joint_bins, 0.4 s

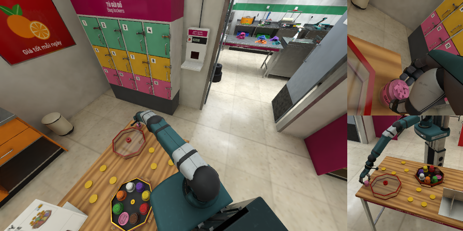R joints -11 87 43 13 0, 793 159 54, 0 0 -100, 98 19 0, 40, tips 15 18 124, 22 74 125, 4 73 125. Torso joints 818. Base. Head -25 48. Camera 12 140 949, 61 -28 -74, -42 -91 0

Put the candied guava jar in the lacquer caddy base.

128 89 169 126 127 62 128 128 128 127 127 128 128 127 128 128 128 128 128 128 128
